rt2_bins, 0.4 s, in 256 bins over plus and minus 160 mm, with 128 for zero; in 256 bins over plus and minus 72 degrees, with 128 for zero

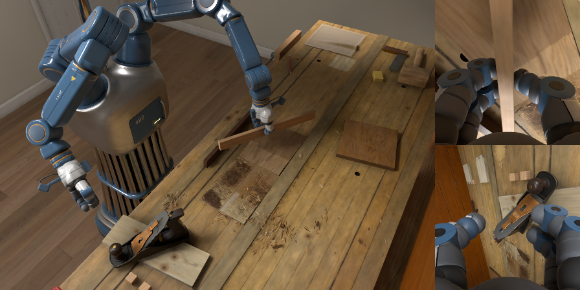R 419 -459 220, 73 -19 -66, -64 16 -75, 48, tips 0 -36 116, 15 34 117, -15 34 117. L 617 166 89, 15 4 -99, 84 -52 11, 9, tips 0 15 114, 15 -16 118, -15 -17 117. Camera 1050 -720 1013, -41 56 -72, 83 56 -4

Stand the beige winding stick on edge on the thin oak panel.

0 128 128 128 128 128 128 148 128 128 128 128 128 128 128 128 128 149 132 103 129 127 120 255 128 128 128 128 128 128 128 128 128
